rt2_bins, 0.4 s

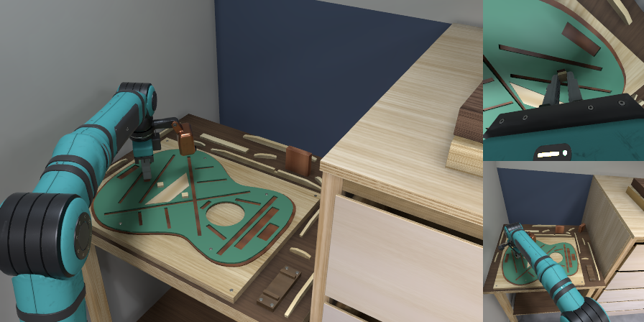R 760 126 26, 8 4 -100, 91 41 9, 15. Camera -284 -397 822, 80 20 -56, 23 -97 -2

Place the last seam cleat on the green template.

0 128 128 125 128 130 128 228
